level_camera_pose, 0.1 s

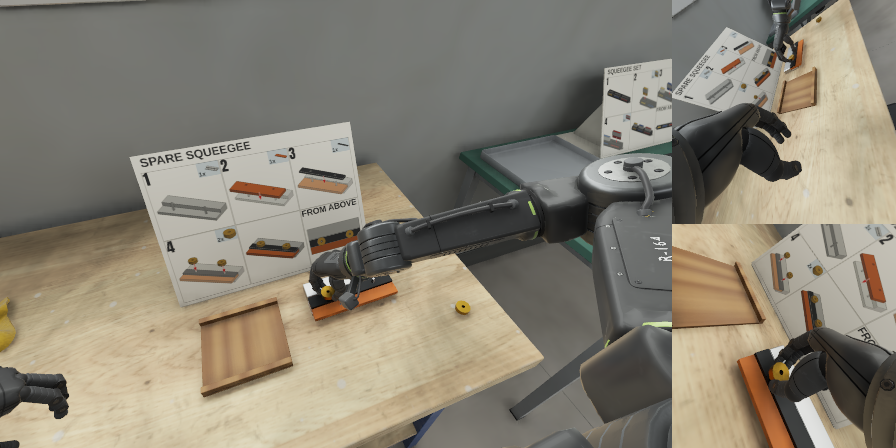R -15 504 343, 0 100 0, -80 0 60, 19, tips 13 23 104, 21 55 105, 6 56 105, -8 36 47, -18 34 43. L -353 413 96, 0 100 0, -57 0 -82, 34, tips 12 -16 104, 20 -62 105, 5 -62 105, -8 -34 56, -18 -33 50. Base. Head -20 43. Camera 1424, 0 68 73, 100 0 0
R496626336500600500420500560019t500500500i500500500m500500500r500500500l500500500 L412603274500600500443500418034t500500500i500500500m500500500r500500500l500500500 B500500500 E500500

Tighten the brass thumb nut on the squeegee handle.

R496626336499600501463499593005t502517494i498491497m499490496r500500501 Li500501500l499500499
